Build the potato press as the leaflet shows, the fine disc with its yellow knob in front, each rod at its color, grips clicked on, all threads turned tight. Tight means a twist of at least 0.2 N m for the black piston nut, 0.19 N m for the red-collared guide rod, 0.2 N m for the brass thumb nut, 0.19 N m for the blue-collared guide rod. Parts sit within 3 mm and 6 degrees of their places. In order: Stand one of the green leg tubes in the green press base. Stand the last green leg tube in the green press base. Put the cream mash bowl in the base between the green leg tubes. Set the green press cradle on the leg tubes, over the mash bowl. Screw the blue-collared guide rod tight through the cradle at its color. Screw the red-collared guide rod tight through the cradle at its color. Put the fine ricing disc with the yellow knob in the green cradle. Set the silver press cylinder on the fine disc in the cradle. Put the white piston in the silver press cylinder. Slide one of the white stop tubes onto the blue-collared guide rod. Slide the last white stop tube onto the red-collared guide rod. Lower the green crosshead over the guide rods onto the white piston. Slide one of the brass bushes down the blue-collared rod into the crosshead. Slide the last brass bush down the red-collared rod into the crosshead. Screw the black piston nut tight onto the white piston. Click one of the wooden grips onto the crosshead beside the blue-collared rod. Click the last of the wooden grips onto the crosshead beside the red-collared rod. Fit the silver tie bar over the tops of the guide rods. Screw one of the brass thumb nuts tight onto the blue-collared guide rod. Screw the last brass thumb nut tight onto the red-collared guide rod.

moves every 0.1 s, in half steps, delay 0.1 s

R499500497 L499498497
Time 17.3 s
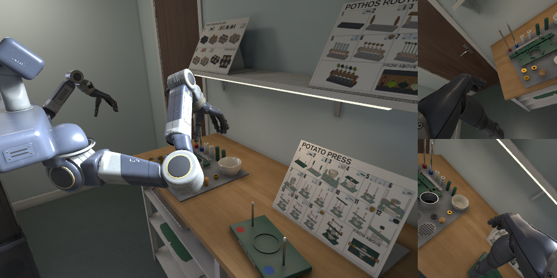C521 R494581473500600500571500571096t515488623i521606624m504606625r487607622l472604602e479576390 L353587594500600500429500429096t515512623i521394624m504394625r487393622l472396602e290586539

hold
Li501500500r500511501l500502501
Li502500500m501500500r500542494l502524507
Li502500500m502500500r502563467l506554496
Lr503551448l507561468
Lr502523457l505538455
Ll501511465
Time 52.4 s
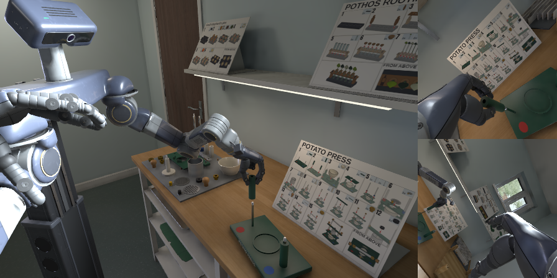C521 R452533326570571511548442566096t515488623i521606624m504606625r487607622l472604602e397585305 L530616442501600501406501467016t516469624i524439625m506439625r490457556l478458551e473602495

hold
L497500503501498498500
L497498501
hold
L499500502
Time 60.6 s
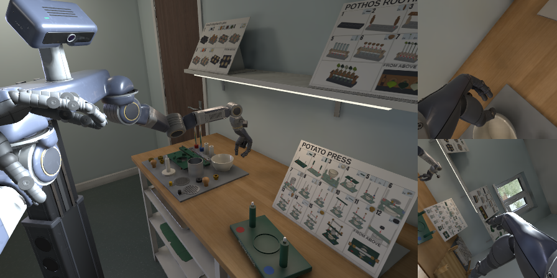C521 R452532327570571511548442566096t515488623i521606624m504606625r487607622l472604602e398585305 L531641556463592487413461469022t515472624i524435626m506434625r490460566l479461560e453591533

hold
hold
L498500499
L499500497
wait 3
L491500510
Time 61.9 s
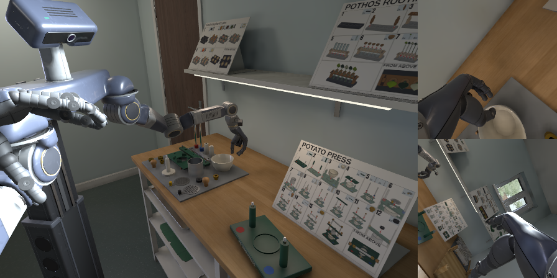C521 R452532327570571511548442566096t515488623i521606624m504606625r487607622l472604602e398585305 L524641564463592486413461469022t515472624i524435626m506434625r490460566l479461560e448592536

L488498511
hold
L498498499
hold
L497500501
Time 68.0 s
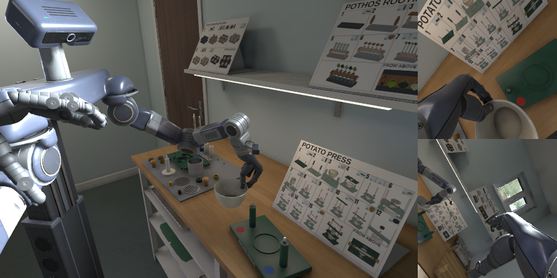C521 R452533326570571511548442566096t515488623i521606624m504606625r487607622l472604602e397585305 L527626448463592489415462463000t514461624i519449625m506448624r490457556l478458551e476598497

L538512411500504500500e538470428
L551524422500504500500e532468428
L563536436500504500500e526468428
L567548461501504498500e519470435
L567554482e514472444
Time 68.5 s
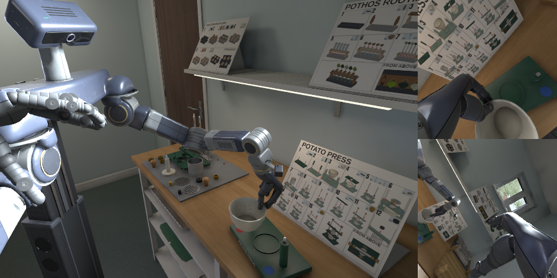C521 R452533326570571511548442566096t515488623i521606624m504606625r487607622l472604602e397585305 L541634425462592492414462466000t514461624i519449625m506448624r490457556l478458551e485589477

L558550498
L542542505
L523532507
L508524509500502500500t503469484
L499512508
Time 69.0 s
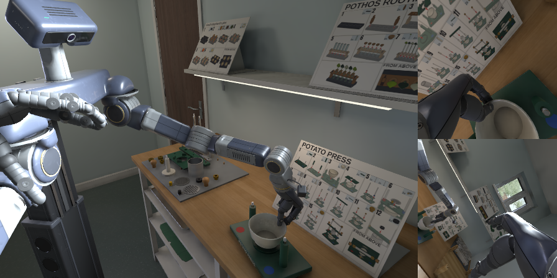C521 R452533326570571511548442566096t515488623i521606624m504606625r487607622l472604602e397585305 L553646424463592492414462466000t514461624i519449625m506448624r490457556l478458551e486586468

L499502504
L499498504
hold
hold
hold
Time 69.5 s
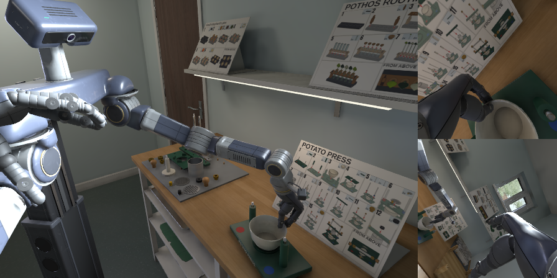C521 R452533326570571511548442566096t515488623i521606624m504606625r487607622l472604602e397585305 L553647424463593493413463467000t514461624i519449625m506448624r490457556l478458551e486586468

L496496505
hold
hold
hold
L496498505497500497500
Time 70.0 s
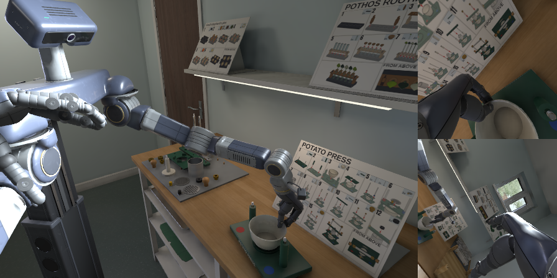C521 R452533326570571511548442566096t515488623i521606624m504606625r487607622l472604602e397585305 L553647424463593493413463467000t514461624i519449625m506448624r490457556l478458551e486586468

L496500507495500496500
L495502509495498496500
L496502507494500498500
L498502506496500499500
L497504503
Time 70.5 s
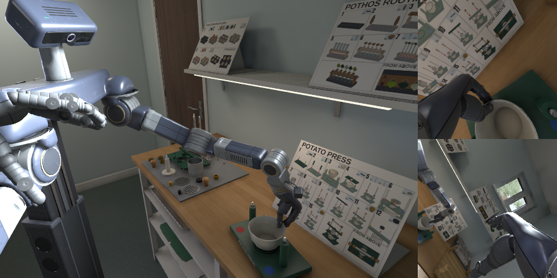C521 R452533326570571511548442566096t515488623i521606624m504606625r487607622l472604602e397585305 L553648426466593489412464468000t514461624i519449625m506448624r490457556l478458551e484589473

L497506503
L497506503
hold
hold
hold
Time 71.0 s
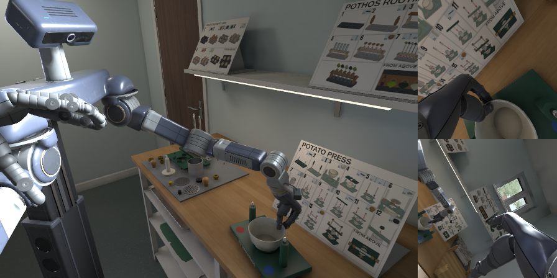C521 R452533326570571511548442566096t515488623i521606624m504606625r487607622l472604602e397585305 L552650425466593489412464468000t514461624i519449625m506448624r490457556l478458551e484590473

Lt501483494i501509497m499508496
L499498502t500499500i500501500m500501500
Lt500502500i499499500m500498500
Lt500502500i499497500m500497500
Lt500503500i499496500m500496500
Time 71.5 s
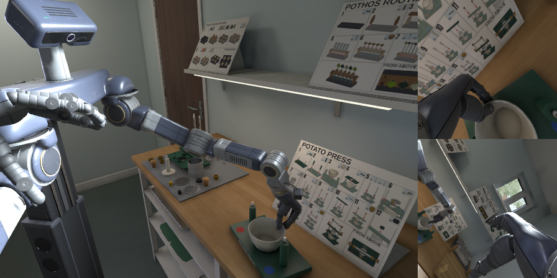C521 R452533326570571511548442566096t515488623i521606624m504606625r487607622l472604602e397585305 L553650425466593489412464468002t513464624i519447625m506447625r490457556l478458551e484590472

Lt501507500i500491500m500491501r500501502l500501501
Lt501506500i501492500r500502506l501503503
Lt501503500i503494500m500494500r500501504l501502505
Li502497500r500501503
Li503498500r500501505l500500502
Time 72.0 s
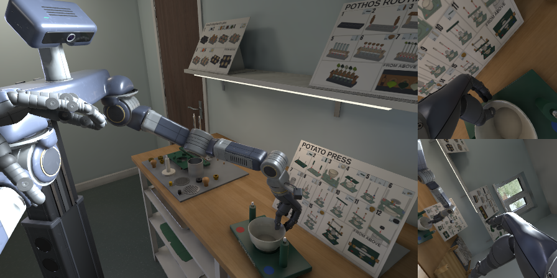C521 R452533326570571511548442566096t515488623i521606624m504606625r487607622l472604602e397585305 L553650425466593489412464468017t514470624i521438625m506438625r490459560l479461555e484590472

L496494507m500499500l500500502
L498486514r500500504
L499474529501496498500i501500500l500500502
L500464552501492498500l500500502
L494462576501488498500t500505500i501495500m500495500
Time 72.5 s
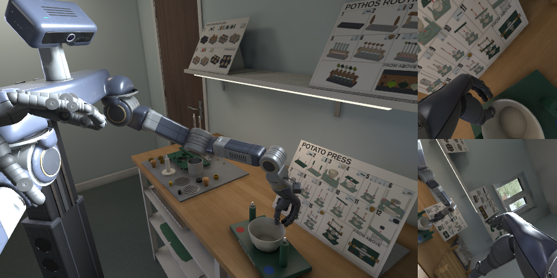C521 R452533326570571511548442566096t515488623i521606624m504606625r487607622l472604602e397585305 L553645432467594488413465465018t515470624i523437625m506437625r490460566l478461558e484590478

L490460594501486498500i500495500l500500502
L483462602501484498500t500508500i500492500m500492500e484510575
L479466603501482496500t500506500i500494500m500494500e478510575
L475470603501482496500t500507500i500493500m500493500
L469474601503482499500t500506500i500494500m500494500
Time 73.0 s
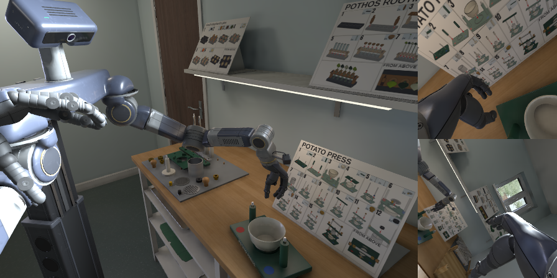C521 R452532326570571511548442566096t515488623i521606624m504606625r487607622l472604602e397585305 L549635459473595484419469451037t514479624i524427625m506427625r490460566l478461560e478595499

L465476600503482499500t501507500i500494500m500494500
L459478598503482497500t501507500i500494500m500494500
L455480599503482497500t500506500i500494500m500494500e454516557
L451482598503482497500t500507500i500493500m500494500e451514553
L448486594505482497500t500506500i500494500m500494500e447518546
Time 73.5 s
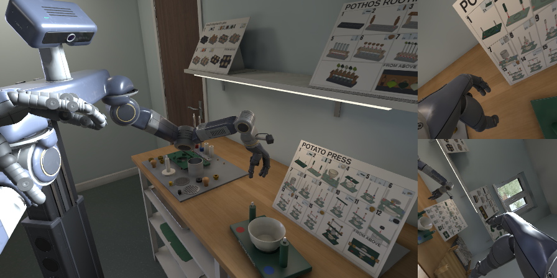C521 R452533326570571511548442566096t515488623i521606624m504606625r487607622l472604602e397585305 L538629486479596482428473437057t515489624i524417625m506417625r490460566l478461560e465600515

L445488591505482497500t500507500i500494500m500493500e443520538
L441492590505482497500t500506500i500495500m500494500e438520534
L437494589506484496500t500507500i500494500m500494500e433520531
L433496588506484496500t500506500i500494500m500494500
L432498585505482497500t500506500i500494500m500494500
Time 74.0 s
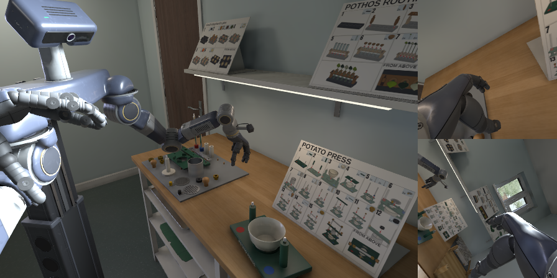C521 R452532326570571511548442566096t515488623i521606624m504606625r487607622l472604602e398585305 L523627508486598484437479425074t515498624i524409625m506408625r490460566l478461560e450605523

L431500583505482497500t500506500i500494500m500494500
L429502582506484496500t500506500i500494500m500494500e426520507
L428506579508484496500t500506500i500494500m500493500e425520503
L426508579507484498500t500505499m500494500e428520493
L424510576507484498500t500505499i500495499m500494500e429522485
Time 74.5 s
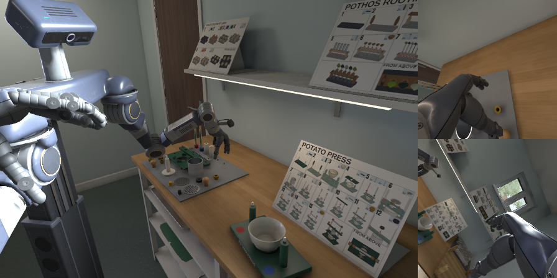C521 R452532327570571511548442566096t515488623i521606624m504606625r487607622l472604602e398585305 L502628534493599488451486414096t515509624i524398625m507397625r490460566l478461560e425613524

L424512576508484496500e432524476
L425516574506484496500e448534453
L425516574505486497500e468542431
L425518574507486498500e485540424
L425522574509486499500e496534427
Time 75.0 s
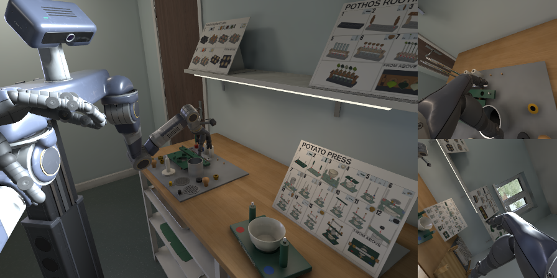C521 R452532327570571511548442566096t515488623i521606624m504606625r487607622l472604602e398585305 L482633555498600493464492407096t515512623i524394624m507394625r490460566l478461560e413623510

L425524574507486498500e504526436
L425526574506486500500e510518449
L425528574506486500500e512514462
L427530575505488497500e514510475
L433528571504490499500e515504486
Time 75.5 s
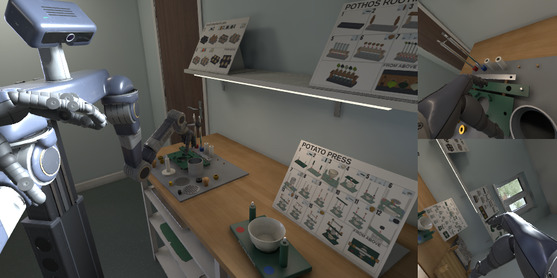C521 R452533326570571511548442566096t515488623i521606624m504606625r487607622l472604602e398585305 L462640576500600497476497403096t515512623i524394624m507394625r490460566l478461560e415628498

L440524562504492499500e516500497
L454520550e512500502
L470514532503498499500e510500503
L484506518502498501500
hold
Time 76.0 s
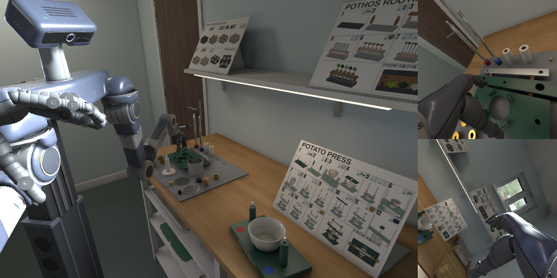C521 R452532327570571511548442566096t515488623i521606624m504606625r487607622l472604602e398585305 L451645587500600499480499402096t515512623i524394624m507394625r490460566l478461560e418628498

hold
hold
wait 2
L500502500
hold
hold
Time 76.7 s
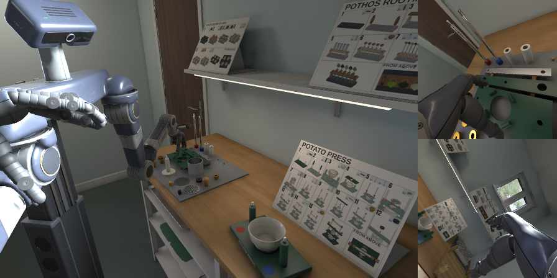C521 R452532327570571511548442566096t515488623i521606624m504606625r487607622l472604602e398585305 L451645587500600500480500402096t515512623i524394624m507394625r490460566l478461560e418628498

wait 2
L498500499
L498510499
L498524499e510504482
L497538501e514506475
L500548500e510506476
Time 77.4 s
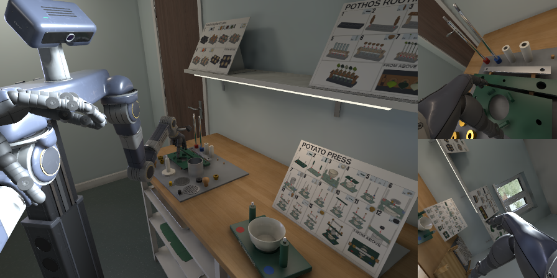C521 R452532327570571511548442566096t515488623i521606624m504606625r487607622l472604602e398585305 L451650587500600500480499402096t515512623i524394624m507394625r490460566l478461560e420628495

L498540499
L497526501
L497512501
hold
hold
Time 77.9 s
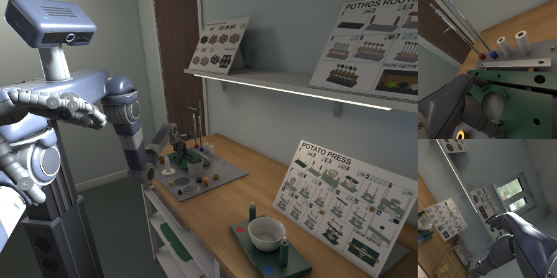C521 R452532326570571511548442566096t515488623i521606624m504606625r487607622l472604602e398585305 L451656587500600500480500402096t515512623i524394624m507393625r490460566l478461560e420629492

Lt500492501i500504501m500505500
Lt500491501i500505501
Li500502501m500506500
Lt500499501m500506501
Lt500499501m500507501
Lt500486502i499509502m500505501r500500499l501500499
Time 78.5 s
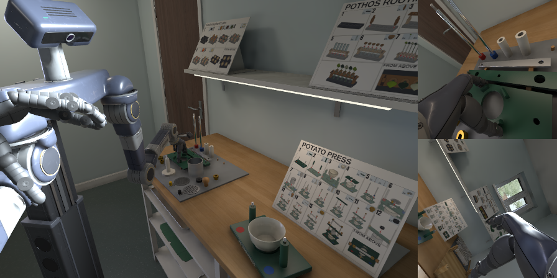C521 R452532326570571511548442566096t515488623i521606624m504606625r487607622l472604602e398585305 L451656587500600500480500402096t515508624i524396625m507398625r490460566l478461560e420629492

Lt501472502i499513503m500510501r500500497l501500497
L498502499t501463500i499517503m500515500
Lm499516500r500500497l501500497
L499496502t501466500i499518503r500500497l501500497
L499488502
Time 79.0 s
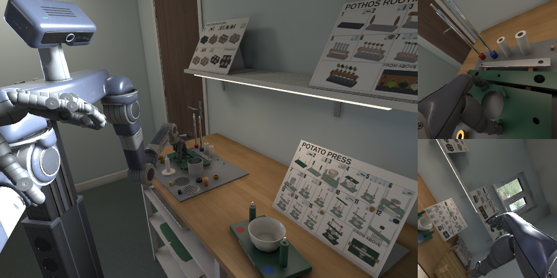C521 R452533326570571511548442566096t515488623i521606624m504606625r487607622l472604602e398585305 L451656587500600500480499402093t515505624i524397625m506397625r491460562l479461556e420629492

L499474504r500500497l500500498
L497462503r499500497l500500498
L498466499
L498474499r500499498l500499498
L497482501
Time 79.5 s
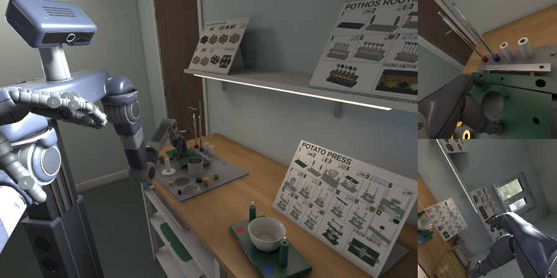C521 R452532327570571511548442566096t515488623i521606624m504606625r487607622l472604602e398585305 L451650587500600499480499402093t515505624i524397625m506397625r490460558l479460553e421628495

hold
Lr499499499l500499499
hold
L498494499
L498486499r500498499l500499499
L498470499
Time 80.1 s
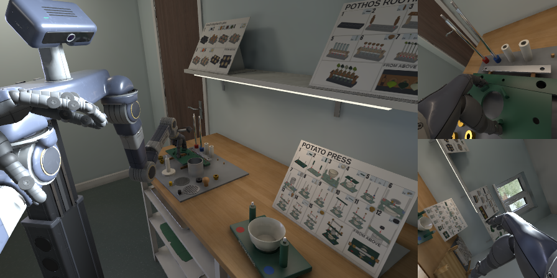C521 R452532327570571511548442566096t515488623i521606624m504606625r487607622l472604602e398585305 L451649587500600499480499402093t515505624i524397625m506397625r490458556l478459551e421628495

L499446502
L503426505
L508418509500498500500
L516422508
L533448494500498500500
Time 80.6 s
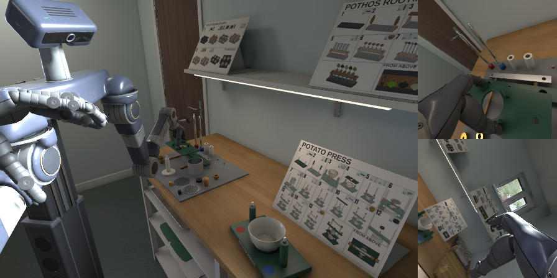C521 R452532327570571511548442566096t515488623i521606624m504606625r487607622l472604602e398585305 L453632589500600500481500402093t515505624i524397625m506397625r490457556l478458551e424624506

L547476478
L560496452500498500500
L566506433
L566512421
L560510414
